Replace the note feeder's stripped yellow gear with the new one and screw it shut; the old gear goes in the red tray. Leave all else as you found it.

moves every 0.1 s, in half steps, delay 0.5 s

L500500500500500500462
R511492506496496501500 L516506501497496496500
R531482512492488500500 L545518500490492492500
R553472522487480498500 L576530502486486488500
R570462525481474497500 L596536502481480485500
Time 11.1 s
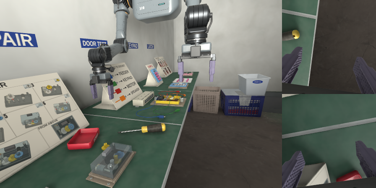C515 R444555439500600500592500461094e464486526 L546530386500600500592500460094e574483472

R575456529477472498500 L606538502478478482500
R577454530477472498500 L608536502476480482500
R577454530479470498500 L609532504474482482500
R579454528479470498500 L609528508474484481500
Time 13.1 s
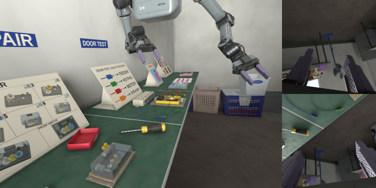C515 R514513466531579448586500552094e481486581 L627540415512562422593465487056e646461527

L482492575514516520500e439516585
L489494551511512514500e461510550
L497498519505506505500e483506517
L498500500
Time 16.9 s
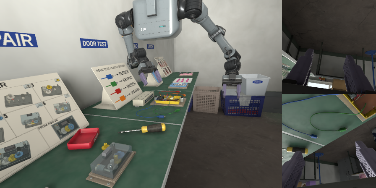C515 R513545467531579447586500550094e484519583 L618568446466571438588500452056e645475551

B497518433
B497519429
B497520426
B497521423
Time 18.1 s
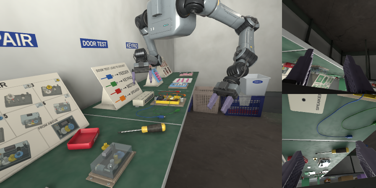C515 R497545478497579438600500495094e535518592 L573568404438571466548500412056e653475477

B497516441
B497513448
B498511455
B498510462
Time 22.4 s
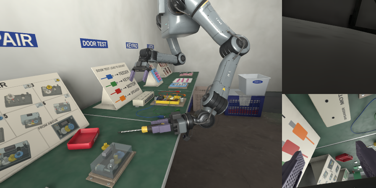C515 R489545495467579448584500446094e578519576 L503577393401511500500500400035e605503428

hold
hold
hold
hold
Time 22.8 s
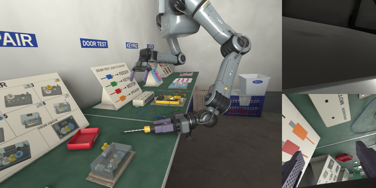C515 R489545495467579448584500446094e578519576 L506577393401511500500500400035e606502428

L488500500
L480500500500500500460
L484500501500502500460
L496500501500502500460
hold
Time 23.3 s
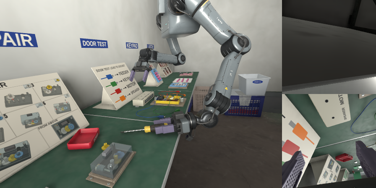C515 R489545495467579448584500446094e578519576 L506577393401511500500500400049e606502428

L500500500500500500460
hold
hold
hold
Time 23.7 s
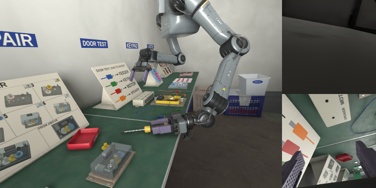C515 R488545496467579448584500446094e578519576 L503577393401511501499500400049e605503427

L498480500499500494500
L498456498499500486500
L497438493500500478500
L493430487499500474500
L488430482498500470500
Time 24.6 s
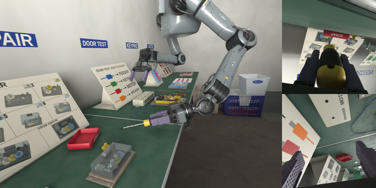C515 R489545496467579448584500446094e579519576 L502567392403524501499500400035e612497428

L474446472435546468500e469520467
L472450471425560468500e457512443
L472454469425566468500e445496417
L469458467429572467500e438470390
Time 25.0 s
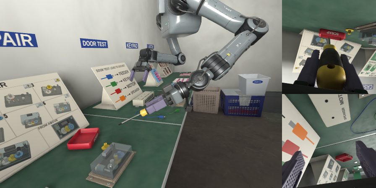C515 R489545495467579448584500446094e579519576 L499553387412547501499499400035e619487423

L465464468435576468500e423462384
L463468468441580468500e411446385
L463474468447584467500e405422386
L463482466451588467500
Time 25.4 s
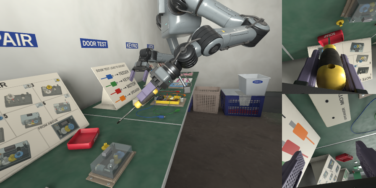C515 R489545496467579448584500446094e578519576 L493542381427569501460459418035e613489414

L460486463457590465500
L460492463463592466500
L458496463469594467500
L459502467478594468500
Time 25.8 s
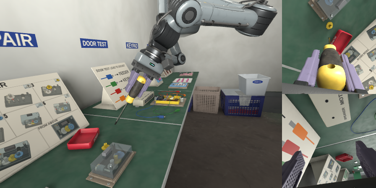C515 R489545496467579448584500446094e578519576 L486534374448585501416449481035e597481390

L461506469482592471500
L465514478487596474500e363390510
L471522487492600477500e363400528
L482516493493602487500e408436528
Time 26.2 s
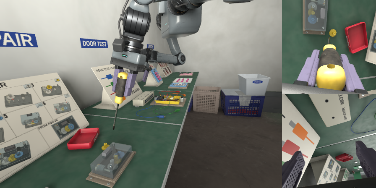C515 R489545495467579448584500446094e578519576 L478532366473596501420477555035e572459370

L495504497497602496500
L502500500500602500500
L500498500500600500500
L496498501500564500500
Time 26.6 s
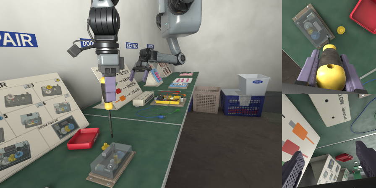C515 R489545495467579448584500446094e578518576 L470534360496600501476498597035e542434366

L498498500500522500500
L502500500
hold
hold
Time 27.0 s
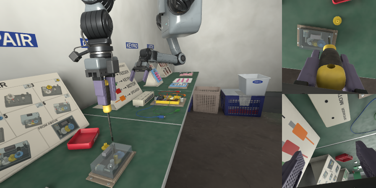C515 R489545495467579448584500446094e578519576 L469536359500600500551500586035e529424371

L502504500
L504510501
L504512501500496500500
L502510500500492500500
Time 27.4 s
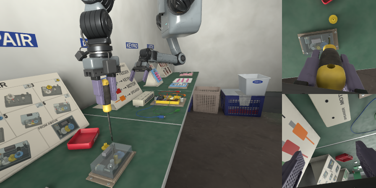C515 R489545495467579448584500446094e578519576 L468536359500600500567500574035e528422371

L500512498500494500500
L498516500500492500500
L500514502500456500500
L502510502500414500500
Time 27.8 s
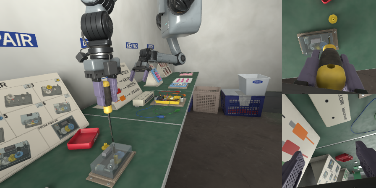C515 R489545495467579448584500446094e578519576 L469537359500600500566500575035e528422371

L504510501498394500500
L504510501498390500500
L504510501500388500500
L502510502500388502500e500502500
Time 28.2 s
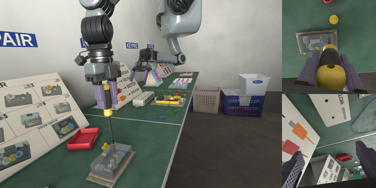C515 R489545495467579448584500446094e578518576 L469539359500600500559500581035e527423372

L502510502498388500500e500500500
L503510504498388500500e498502500
L503510504500388500500e498500500
L502510502500388500500e498502500
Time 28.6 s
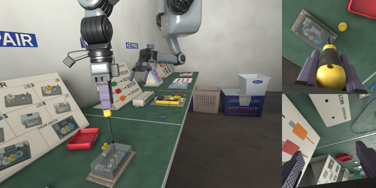C515 R488545495467579448584500446094e578518576 L469539359501600500484500599035e528427370

L502510502500388500500e498504500
L502510502500388502500e506508497
L502510502498388502500e500500500
L502510502498388502500
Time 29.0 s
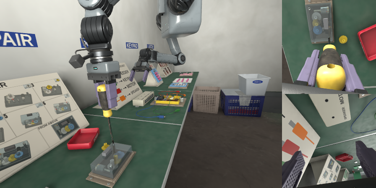C515 R488545495467579448584500446094e578519576 L468539359500600500415500553035e529427370

L500510502500388502500e500504500
L500510500500388502500e498502500
L500510502498388502500e504506497
L502510502498388502500e506508497
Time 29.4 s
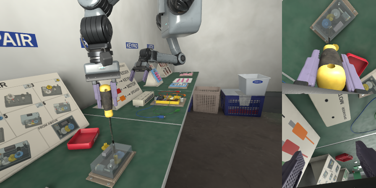C515 R489545495467579448584500446094e578518576 L469539359501600500404501471035e528427370

L502510500498388502500e502504500
L502510500498388502500e500502500
L502510500498388502500e504506497
L502510500498388502500
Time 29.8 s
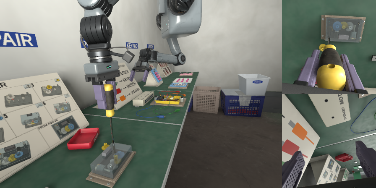C515 R489545495467579448584500446094e578519576 L468539359501600500458501409035e528426371

L502510500498388502500
L502510500498394500500
L504500499498432500500
L504492499498480502500
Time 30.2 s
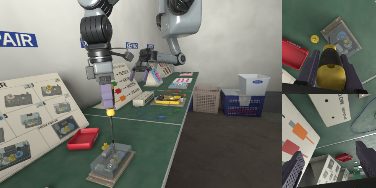C515 R489545495467579448584500446094e578519576 L468539359501600500541500409035e528426371

L502490500500538502500
L500492498500588500500
L498496500500612500500
L498500502500616500500
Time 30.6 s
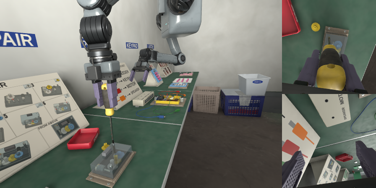C515 R489545495467579448584500446094e578518576 L468539359501600500593499464035e529429370

L500500500500614498500
L500500500500614498500
L498498500500616500500
L500500500500616500500
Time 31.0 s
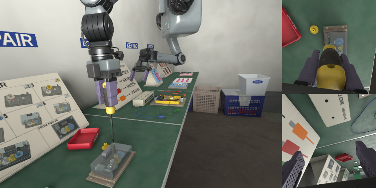C515 R489545495467579448584500446094e578518576 L469538359500600500572500430035e531428369

L500500500500616500500
L500500500500616500500
L500500500500616500500
L500498500500614500500e486478513
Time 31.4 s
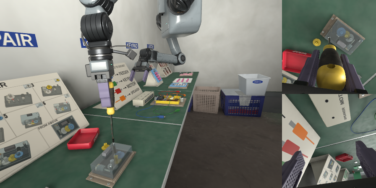C515 R489545495467579448584500446094e578518576 L469538359500600500492500400035e528423371

L500498500500614500500
L500500500500616500500
L500500500500616500500
L502500500500614500500
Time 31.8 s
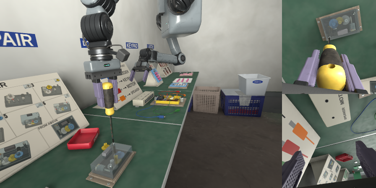C515 R489545495467579448584500446094e578518576 L469538359500600500417500444035e524418374

L502500500500616500500
L500500500500616500500
L500500500500614500500
L500498498500616500500e475490521
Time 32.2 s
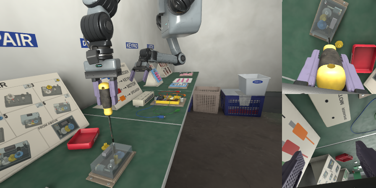C515 R489545495467579448584500446094e578519576 L469538360500600500404500529035e519413378

L500498498500616500500e491496508
L500500500500610500500e500500500
L500500500500570500500
L500500500500526500500e504502497
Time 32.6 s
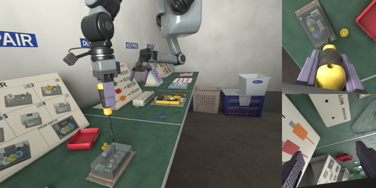C515 R489545495467579448584500446094e578519576 L469538360500600500462500592035e512408383

hold
hold
hold
L500502500
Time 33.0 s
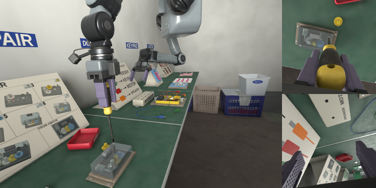C515 R489545495467579448584500446094e578519576 L469538359500600500542500591035e509407386

L500510500
L500516500500492500500
L500512500500452500500
L500508500500408500500
L502508500500388500500
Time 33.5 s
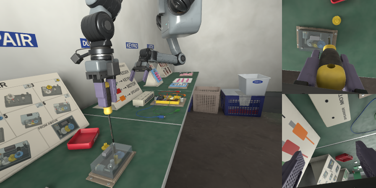C515 R489545495467579448584500446094e578519576 L469538359500600500547501588035e510407386

L504508499500384502500
L504508501500384502500
L502508502500384500500
L502508502500384500500
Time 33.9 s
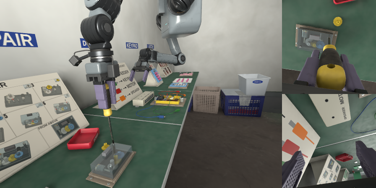C515 R488545495467579448584500446094e578519576 L468539359500600500532500595035e510409384

L504508501500384500500
L504508501500384502500
L502508502500384502500
L502508502500384500500
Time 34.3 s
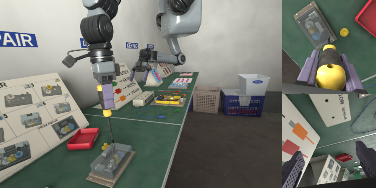C515 R489545495467579448584500446094e578519576 L469539359500600500449500586035e518414378

L502508502500384500500
L502508502500384502500
L502508502500384502500
L500508502500384502500
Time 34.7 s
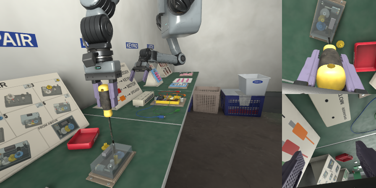C515 R489545495467579448584500446094e578519576 L469539359500600500401500516035e524420373

L500508502500384502500e504508497
L500508500500384502500e498500500
L500508500500384502500e500502500
L500508500498384500500e500506500
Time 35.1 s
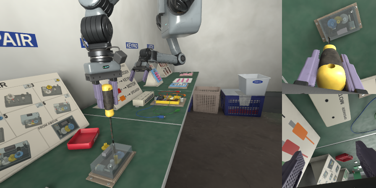C515 R489545495467579448584500446094e578519576 L469539359501600500424500434035e528425371

L502508502498384500500e506508497
L502508500498384502500e511514494
L502506500498392502500e513516493
L502498500500434502500
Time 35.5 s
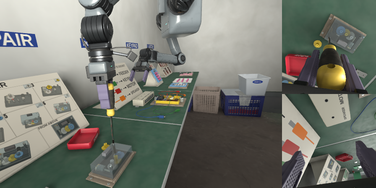C515 R489545495467579448584500446094e578518576 L469539359501600500502500400035e529427370

L502490500500484500500
L500488498500542500500
L498492498500590500500
L500498500500608500500
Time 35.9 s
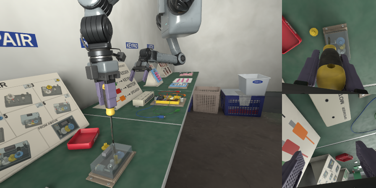C515 R488545495467579448584500446094e578518576 L469539359501600500578500438035e529428370

L500500502500612500500
L500500502500612500500
L500500500500612500500
L500500500500612500500
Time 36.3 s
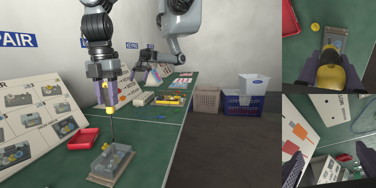C515 R489545495467579448584500446094e578519576 L469537359500600500586500449035e531428369

L500498500500610500500
L500498500500610500500
L500500500500612500500
L500500500500612500500
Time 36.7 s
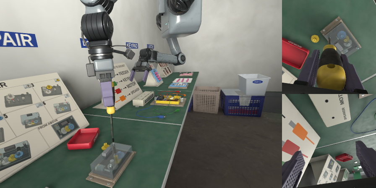C515 R489545495467579448584500446094e578519576 L469537359500600500519500402035e529424371

L500500498500612500500
L500500498500612500500
L500498500500612500500
L500498500500612500500
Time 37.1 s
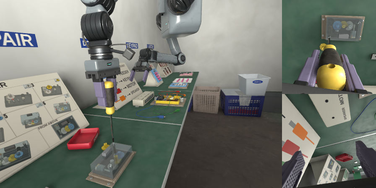C515 R489545495467579448584500446094e578519576 L469537359500600500439500421035e525419373

L500500500500612502500
L502500500500612500500
L500500500500612500500
L498500500500610500500
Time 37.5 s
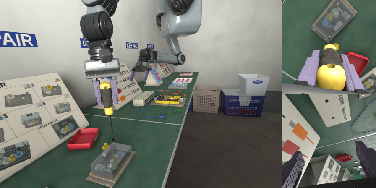C515 R489545495467579448584500446094e578519576 L469537359500600500400500496035e520414377

L500498500500610500500e483492516
L502498500500612500500e498498502
L502500498500612500500e505502495
L500500498500612500500e503504495
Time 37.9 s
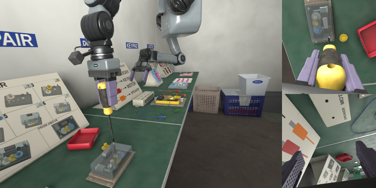C515 R489545495467579448584500446094e578519576 L469537359500600500432500573035e514409382

L498500500500612500500e502502498
L498500502500612500500e500500500
L500500500500612500500e498498502
L500500500500612500500e495498505
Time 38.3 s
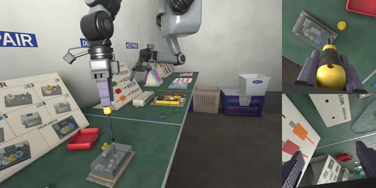C515 R489545496467579448584500446094e578519576 L469537359500600500511500599035e510406385

L500500500500612500500
L500500500500612498500
L500498502500604498500
L500498500500564500500
